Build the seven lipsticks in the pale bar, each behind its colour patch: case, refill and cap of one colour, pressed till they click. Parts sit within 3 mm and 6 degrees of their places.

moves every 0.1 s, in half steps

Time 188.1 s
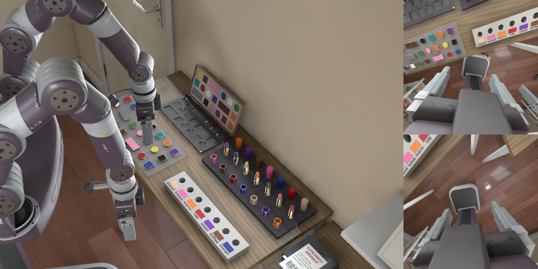C545 R455773441501600500513500401094e435649434 L462755510499600500513500401094e419642511

R498498499 L498498499
R498492495 L487498512500496500500
R495482485 L468498533500490500500
R493472474 L447498554501482498500
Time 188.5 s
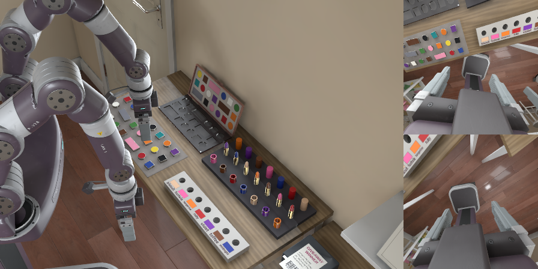C545 R455771439501600500513500401094e434648433 L458755514499600500517500402094e417642512

R492466467 L433500568501476498500
R490462464 L425500576500474500500
R491460462 L423500582500474500500
R494462466 L427498577502476501500
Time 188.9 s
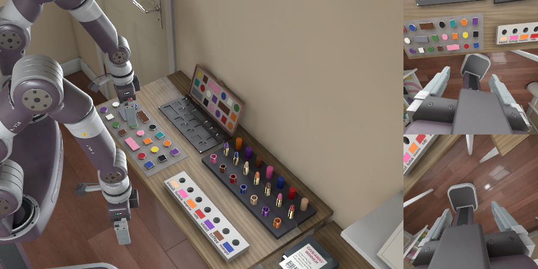C545 R453763431501600501513501401094e427642426 L443755530500600499535499406094e409638520

R495468470 L436498565502478501500
R495476474 L450500551502482501500
R496482481 L462500537502488501500
R498488489 L477498521503494503500
